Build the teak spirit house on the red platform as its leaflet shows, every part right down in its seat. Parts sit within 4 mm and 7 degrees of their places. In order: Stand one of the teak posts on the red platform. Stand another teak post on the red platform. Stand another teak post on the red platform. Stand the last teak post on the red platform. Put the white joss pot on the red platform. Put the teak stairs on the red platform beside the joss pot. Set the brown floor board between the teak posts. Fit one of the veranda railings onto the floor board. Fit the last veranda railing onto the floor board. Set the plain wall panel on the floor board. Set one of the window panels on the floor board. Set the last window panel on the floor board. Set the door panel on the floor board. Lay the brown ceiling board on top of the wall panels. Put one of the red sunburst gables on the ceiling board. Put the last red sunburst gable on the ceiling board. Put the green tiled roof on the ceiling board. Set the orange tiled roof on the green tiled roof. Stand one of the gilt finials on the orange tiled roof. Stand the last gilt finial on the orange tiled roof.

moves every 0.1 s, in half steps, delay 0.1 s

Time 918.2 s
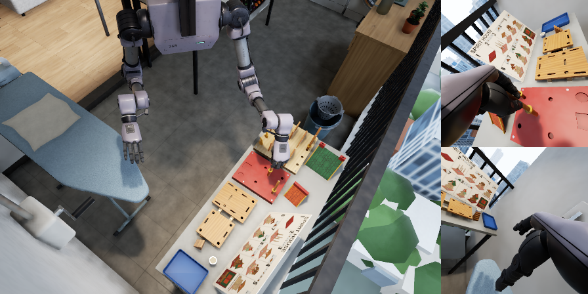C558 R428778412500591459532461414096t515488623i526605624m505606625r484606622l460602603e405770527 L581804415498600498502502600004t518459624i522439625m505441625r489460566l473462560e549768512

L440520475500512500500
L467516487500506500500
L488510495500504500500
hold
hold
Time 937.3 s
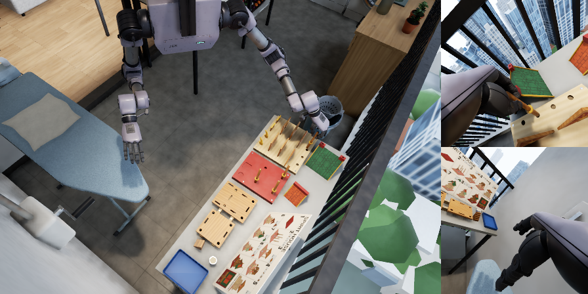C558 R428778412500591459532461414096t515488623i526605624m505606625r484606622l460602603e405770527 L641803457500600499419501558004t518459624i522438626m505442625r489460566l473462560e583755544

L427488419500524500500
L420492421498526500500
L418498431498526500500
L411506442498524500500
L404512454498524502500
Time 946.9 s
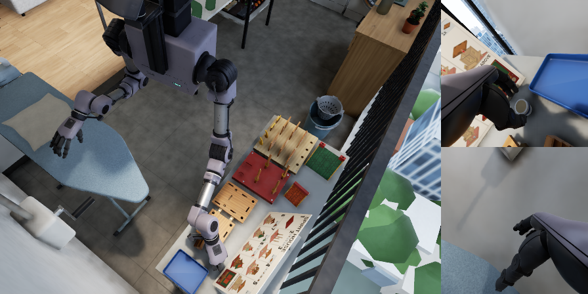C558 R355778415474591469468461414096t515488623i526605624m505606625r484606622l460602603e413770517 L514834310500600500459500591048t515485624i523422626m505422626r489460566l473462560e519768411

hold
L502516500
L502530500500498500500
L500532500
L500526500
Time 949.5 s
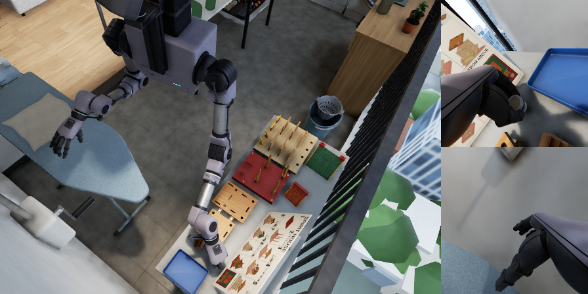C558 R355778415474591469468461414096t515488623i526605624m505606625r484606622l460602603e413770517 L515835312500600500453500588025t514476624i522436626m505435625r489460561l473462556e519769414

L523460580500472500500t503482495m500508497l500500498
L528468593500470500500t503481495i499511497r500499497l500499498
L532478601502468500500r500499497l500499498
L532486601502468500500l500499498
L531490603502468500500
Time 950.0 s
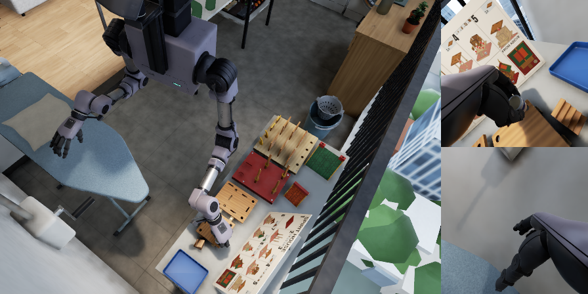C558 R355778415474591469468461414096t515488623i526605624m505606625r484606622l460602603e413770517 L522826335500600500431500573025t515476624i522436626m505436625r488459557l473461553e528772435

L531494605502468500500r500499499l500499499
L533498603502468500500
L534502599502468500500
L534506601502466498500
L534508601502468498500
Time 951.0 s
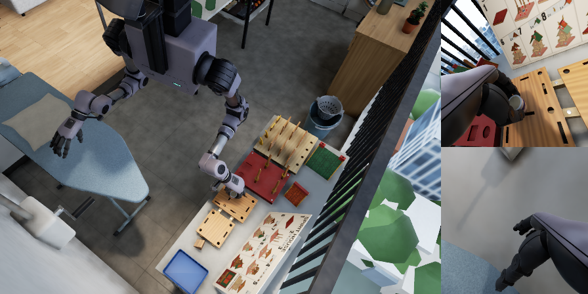C558 R355778415474591469468461414096t515488623i526605624m505606625r484606622l460602603e413770517 L540828390500600500402500521025t515476624i522436626m505436625r488458556l472460551e540764474

L534514595500468500500
L534514595500468500500
L533514589502472498500
L522514566502482498500
L513514539502492500500
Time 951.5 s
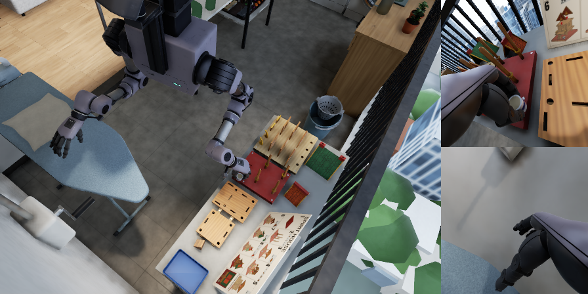C558 R355778416474591469468461414096t515488623i526605624m505606625r484606622l460602603e413770517 L549832415500600500400500494025t515476624i522436626m505436625r488458556l472460551e544755488

L507508517
hold
L500500500
L498500500500498500500
hold
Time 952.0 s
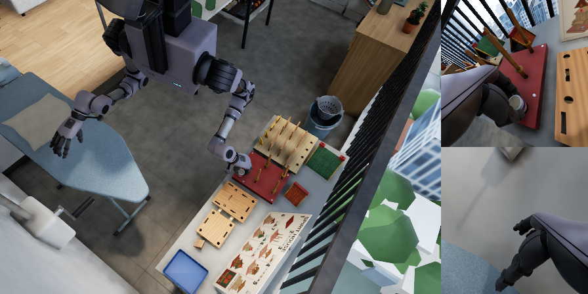C558 R355778415474591469468461414096t515488623i526605624m505606625r484606622l460602603e413770517 L550833418500600501400500492025t515476624i522436626m505436625r488458556l472460551e545754489

L500500500500500500500
hold
L502502502496500500500
L504502504492500497500
L502504504
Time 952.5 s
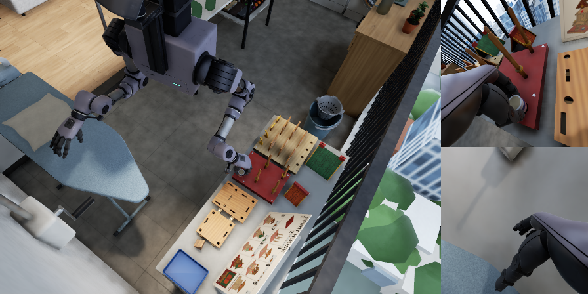C558 R355778415474591469468461414096t515488623i526605624m505606625r484606622l460602603e413770517 L551833419501600498400500491025t515476624i522436626m505436625r488458556l472460551e545754490

L500504500
L500506498
L500506498
L500508500
L500508500
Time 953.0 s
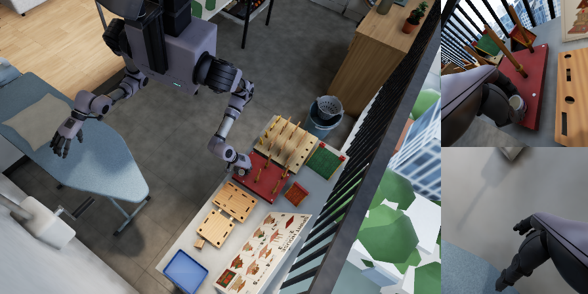C558 R355778415474591469468461414096t515488623i526605624m505606625r484606622l460602603e413770517 L551835419501600497400501491025t515476624i522436626m505436625r488458556l472460551e544754490

L500508500
L500506500
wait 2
Lt501491498i500506498m500504499
Lt500499500i500500501m500501500
Lt500501500i500499500m500499500
Li500499500
Lt500501500i500499499m500499500
Li500499500m500499500
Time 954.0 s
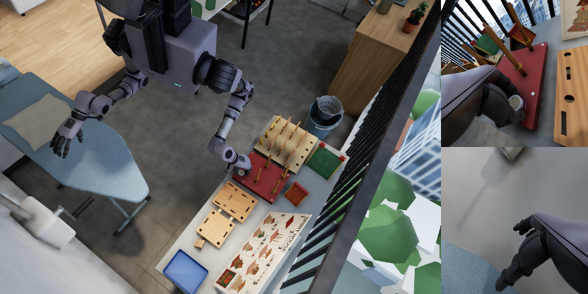C558 R355778415474591469468461414096t515488623i526605624m505606625r484606622l460602603e413770517 L551836419501600497400501491029t515478625i522434626m505434625r488458556l472460551e544754489

Lt500505500i501495500m500494500
Lt500507500i501490500m500490500r500501505l500501504
Lt500509500i501487499m500489500l501502505
Lm500492500r500500506l501502506
Lt500503500r500501505l500501504
Lt501500500r500501505l500500503
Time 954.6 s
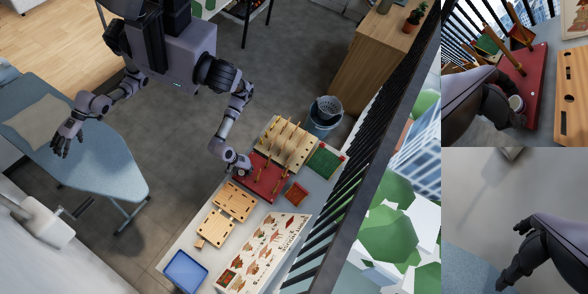C558 R355778415474591469468461414096t515488623i526605624m505606625r484606622l460602603e413770517 L551836419501600497400501491051t515487625i523421625m505422626r488459562l473463557e544754489

Lt500498500
hold
L500490500t500499500
L500468500
L497458494500504500500
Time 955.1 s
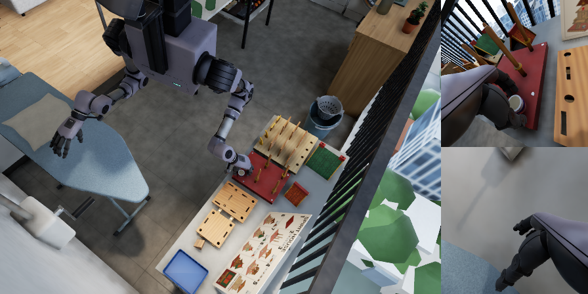C558 R355778415474591469468461414096t515488623i526605624m505606625r484606622l460602603e413770517 L551835419501600497400501491050t515486625i523420625m505421626r489460566l473462559e544753490

L490468481500510500500
L476478458500524500500
L459486434500542500500
L449490419500554500500
L445494413500560498500
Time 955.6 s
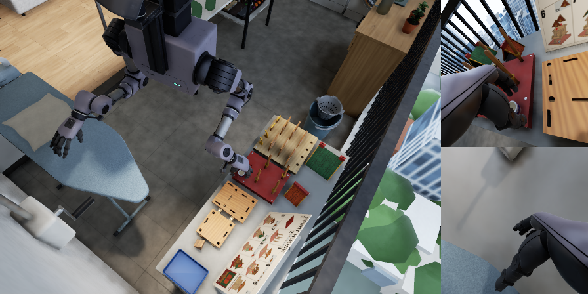C558 R355778415474591469468461414096t515488623i526605624m505606625r484606622l460602603e413770517 L544828408500600497401501514050t515486625i523420625m505421626r489460566l473462559e540757488

L446494407500564498500
L448496409500562500500
L446494407500562500500
L446492407500562500500
L446492405500564500500
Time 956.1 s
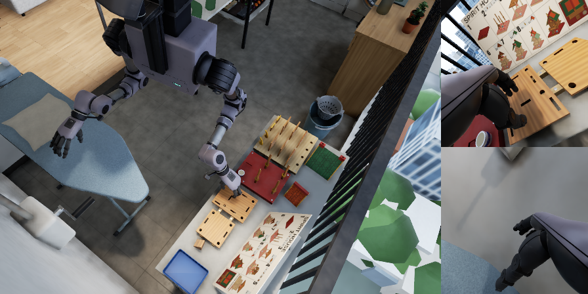C558 R355778415474591469468461414096t515488623i526605624m505606625r484606622l460602603e413770517 L529826384501600498425501566050t515486625i523420625m505421626r489460566l473462559e535764476

L448492405500564502500
L448492405500564502500
L450494409500562500500
L450498407500564500500
L448498405500564500500
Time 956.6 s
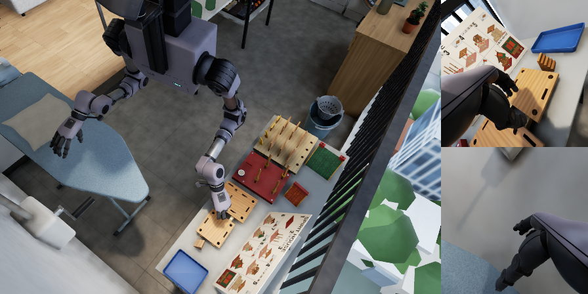C558 R355778416474591469468461414096t515488623i526605624m505606625r484606622l460602603e413770517 L515824359500600499475501597050t515486625i523420625m505421626r489460566l473462559e536770458

L450500405500562502500
L450502405500562502500
L453504412500558500500
L458504424500550500500
L471508445500536502500
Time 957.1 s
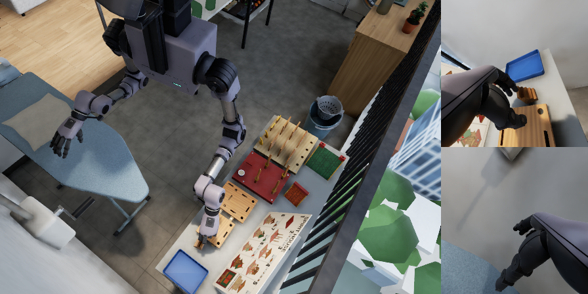C558 R355778415474591469468461414096t515488623i526605624m505606625r484606622l460602603e413770517 L502825334501600500530500595050t515486625i523420625m505421626r489460566l473462559e533771432

L484514471500520502500
L495514490502508500500
L498508500
L500502500
hold
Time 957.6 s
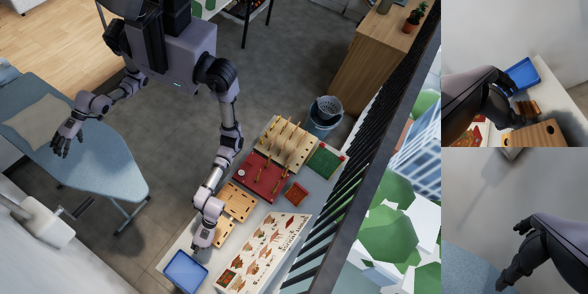C558 R355778415474591469468461414096t515488623i526605624m505606625r484606622l460602603e413770517 L499827328500600500543500590050t515486625i523420625m505421626r489460566l473462559e531771427

hold
L502516500
L502532500
L502540500498502502500
L500540500
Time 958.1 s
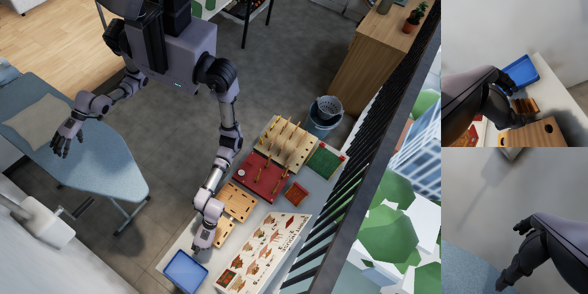C558 R355778415474591469468461414096t515488623i526605624m505606625r484606622l460602603e413770517 L499833328500600500543500590050t515486625i523420625m505421626r489460566l473462559e530771427

L500538500500500500500
L500532500
L502520500
hold
hold
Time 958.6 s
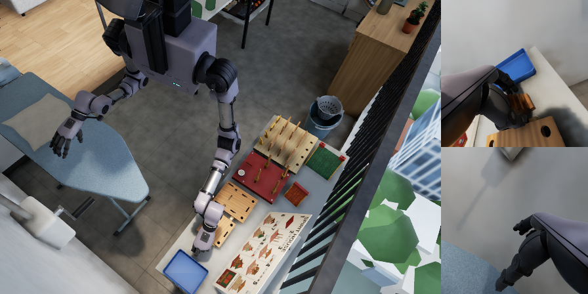C558 R355778415474591469468461414096t515488623i526605624m505606625r484606622l460602603e413770517 L499839328500600500543500590049t515485624i523420625m505421626r489460566l473462559e528771426

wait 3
Lt500497500i500503500m500504500
Lt500495500i500505500m500505500
Lm500505500
Lt500496500i500505500m500505500
Lt500496500i500505500m500505500
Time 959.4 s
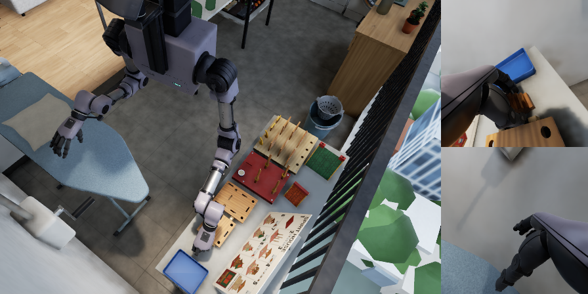C558 R355778415474591469468461414096t515488623i526605624m505606625r484606622l460602603e413770517 L499839328500600500543500590041t515481625i523425625m505426626r489460566l473462559e528771426

Lt500496500i500505500m500505500
Lt500496500i500505500m500506500
Lt499500500i500505500m500501500
Lt500496499i500501500m500502499
Lt501489498i500503499m500504498r500500498l500500499
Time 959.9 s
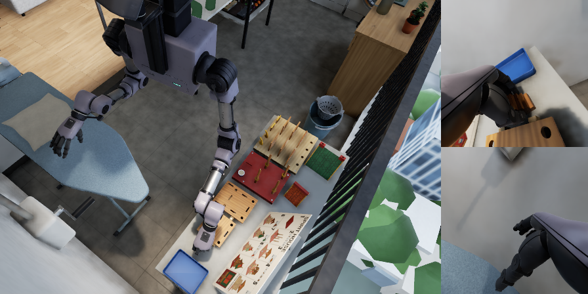C558 R355778415474591469468461414096t515488623i526605624m505606625r484606622l460602603e413770517 L499839328500600500543500590034t515480625i522431626m505431626r489460566l473462559e528771426

Lt502482496i500506498m500508497r500500497l500500497
Lt502481496i499508498m500509497
L500490500i499509498m500510497r500500497
L500472500r500500497l500500498
L500452500l500500498
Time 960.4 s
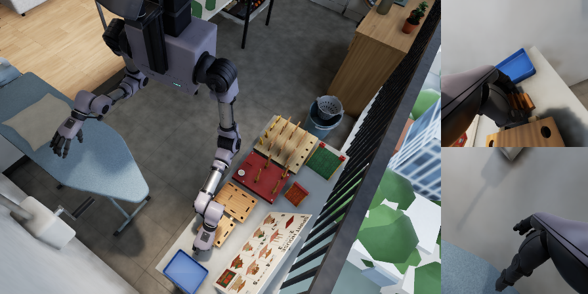C558 R355778415474591469468461414096t515488623i526605624m505606625r484606622l460602603e413770517 L499838328500600500543500590031t515477624i522431625m505431625r489460562l473462556e529771427

L500436500m500509497r500500497l500500498
L500438500l500499498
L500452500
L500472500r500499498l500499498
L500488500
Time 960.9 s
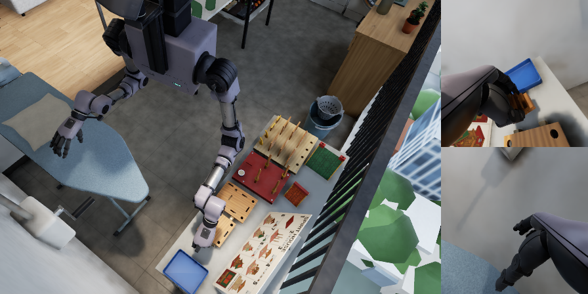C558 R355778415474591469468461414096t515488623i526605624m505606625r484606622l460602603e413770517 L499824328500600500543500590031t515477624i522431625m505431625r489460559l473462553e534770427

hold
Lr500499499l500499499
hold
B497498503
B491492510
B482483520
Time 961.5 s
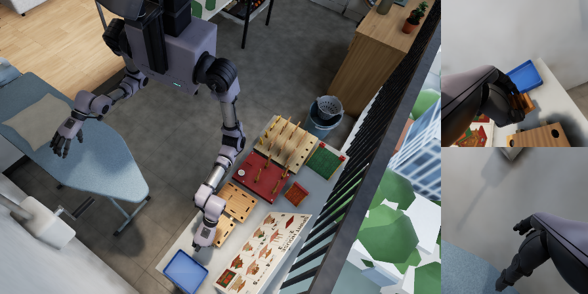C558 R355778415474591469468461413096t515488623i526605624m505606625r484606622l460602603e412770518 L500823329500600500543500590031t515477624i522431625m505431625r488458557l472460551e534770430

B473474530
B466466538
B461461544
B457457549
B456456551
